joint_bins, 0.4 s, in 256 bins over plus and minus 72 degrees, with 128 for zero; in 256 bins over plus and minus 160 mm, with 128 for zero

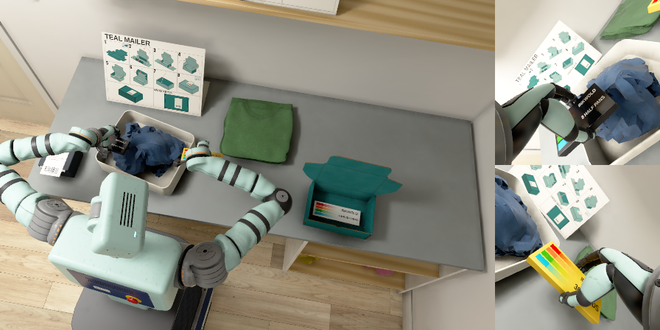R joints 72 47 -59 121 80 -109 109, 475 -75 171, 0 -1 -100, 99 14 0, 47, tips 13 9 105, 18 68 105, 3 68 106. L joints 44 83 -35 136 81 -87 87, 431 258 179, 0 0 -100, -100 9 0, 51, tips 13 -8 105, 17 -71 105, 3 -71 105. Torso joints 244. Base. Camera -136 -346 1496, 43 7 -90, 27 -96 5

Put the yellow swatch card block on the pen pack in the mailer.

128 128 128 128 128 128 128 100 128 128 128 128 128 128 128 128 128 128 128 128 128 128 128 128 113 128 128 128 128 128 128 128 128 128 128 125 24 126
